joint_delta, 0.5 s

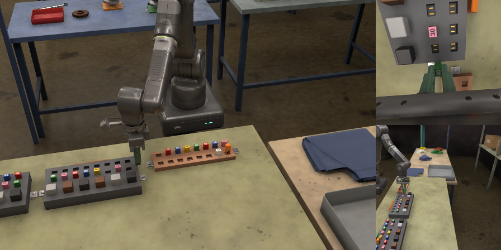R joints 26 37 92 0 52 64, 451 -265 79, -1 1 -100, -100 1 1, 12. Torso joints 510. Base. Camera 1478 -339 971, -78 18 -60, 23 97 0

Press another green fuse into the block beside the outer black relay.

R531527467497505472488 B500500500
